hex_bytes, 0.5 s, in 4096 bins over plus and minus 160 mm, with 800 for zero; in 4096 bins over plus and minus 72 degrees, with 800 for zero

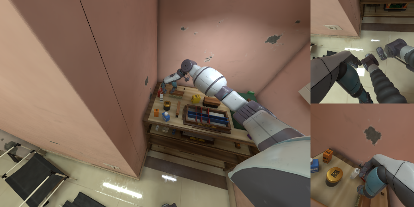R 108 608 675, 0 100 -2, -97 1 23, 29, tips 21 34 153, 34 83 155, 9 83 154. L -126 804 -150, 32 63 -71, 25 -78 -58, 119, tips 21 14 152, 30 -130 154, 6 -130 154. Base. Camera 1477, 0 75 66, 100 0 0

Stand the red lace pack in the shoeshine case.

6B0B4E7FC7F77FF9C3C15800800800800800800800800800800800800800800800000800800800800800800800800800800800800
